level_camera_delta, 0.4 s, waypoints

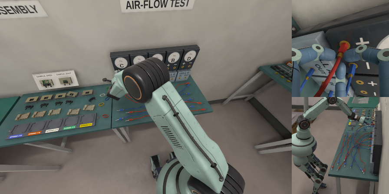R -206 530 588, -10 34 94, 73 -61 30, 16, tips 0 -17 133, 13 7 132, -14 8 132. Base. Head -10 54. Camera 693, 0 81 59, 100 0 0

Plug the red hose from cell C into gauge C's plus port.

R500500499500500500514t500495500i506504501m492504501 B500500500 E499499
